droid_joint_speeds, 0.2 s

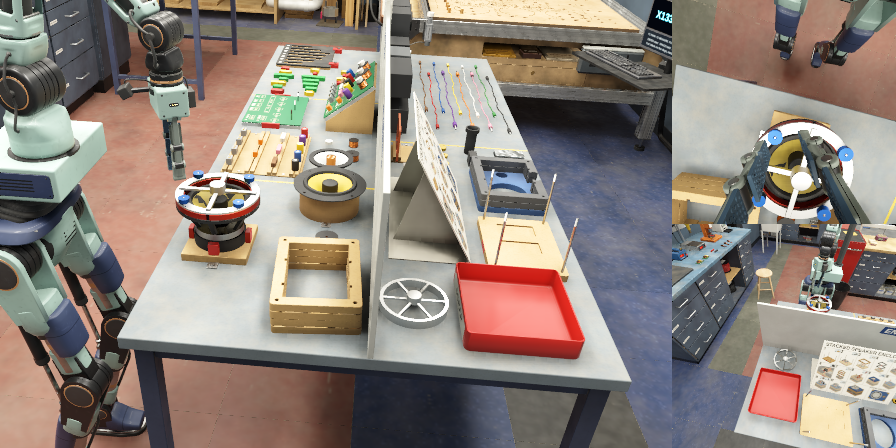R joints 11 1 0 131 0 47 139, 349 -66 231, 1 0 -100, -49 87 0, 40. Torso joints 437. Base. Camera 739 -1230 831, -3 85 -53, 100 6 4

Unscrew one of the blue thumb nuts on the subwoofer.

[0.00, 0.03, -0.01, -0.01, 0.01, -0.01, 0.09, 0.74, 0.000, 0.000, 0.000, 0.00]
